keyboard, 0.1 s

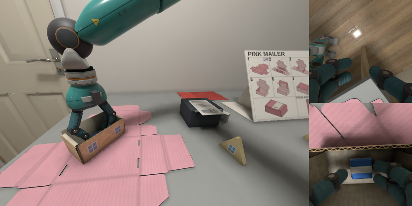R -170 207 243, -1 100 0, 52 1 85, 38, tips 0 -28 146, 12 27 147, -12 27 147. L -385 76 -114, 0 100 0, -85 0 53, 25, tips 0 22 145, 12 -20 146, -12 -21 147. Base. Head -45 25. Camera 1048, 0 42 91, 100 0 0

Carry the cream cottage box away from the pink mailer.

R> r9 z5 thumb 0 -4 0 index 0 3 0 middle 0 4 0
